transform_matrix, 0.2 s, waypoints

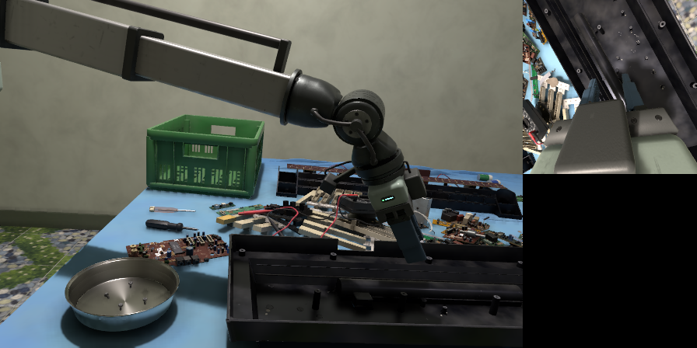R 1036 -324 104, 51 -3 -86, -34 -92 -17, 44. Camera 746 -846 342, 9 96 -26, 99 -7 8
matrix: 0.789 -0.340 0.512 1.036 -0.381 -0.924 -0.028 -0.324 0.483 -0.173 -0.858 0.104; gripper: 0.044

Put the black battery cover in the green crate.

matrix: 0.893 -0.088 0.441 1.079 -0.094 -0.996 -0.006 -0.317 0.440 -0.036 -0.897 0.095
